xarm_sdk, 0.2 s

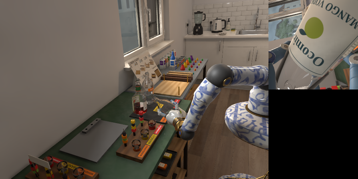R 548 87 119, 67 -74 1, 50 44 -75, 77, tips 0 -54 150, 32 29 147, -32 27 146. Base. Camera 176 1066 707, 47 -79 -39, -87 -47 -9
arm.set_servo_cartesian([547.6, 87.2, 118.8, -89.4, 41.6, -137.4])
arm.set_gripper_position(459)
arm.move_thumb(0.0, -54.0, 149.6)
arm.move_index(32.4, 28.7, 146.6)
arm.move_middle(-32.3, 26.5, 145.6)
base.move(0.0, 0.0, 0.0)

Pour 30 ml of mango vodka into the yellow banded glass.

arm.set_servo_cartesian([532.6, 128.4, 101.6, -89.2, 32.5, -137.8])
arm.set_gripper_position(371)
arm.move_thumb(0.0, -19.8, 144.6)
arm.move_index(21.4, 1.7, 141.0)
arm.move_middle(-26.4, 3.7, 141.7)
